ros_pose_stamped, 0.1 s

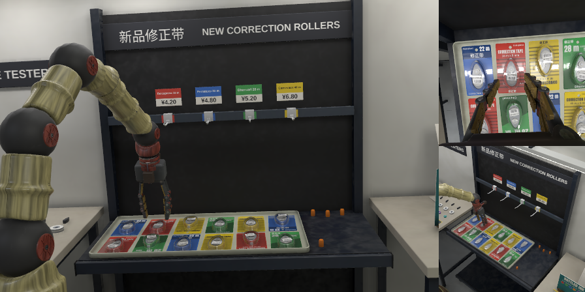R 685 -94 70, 20 1 -98, 6 -100 0, 61. Base. Camera -862 -551 566, 97 15 -18, 14 -99 -5
pose: {position: {x: 0.6852, y: -0.0943, z: 0.0695}, orientation: {x: -0.994, y: -0.028, z: -0.102, w: 0.003}}
gripper: {position: 0.0613}
base: {forward: 0.0000, left: 0.0000, turn_left: 0.000}

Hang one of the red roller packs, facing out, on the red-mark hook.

pose: {position: {x: 0.6899, y: -0.0934, z: 0.0436}, orientation: {x: -0.994, y: -0.028, z: -0.103, w: 0.003}}
base: {forward: -0.0001, left: 0.0002, turn_left: 0.000}
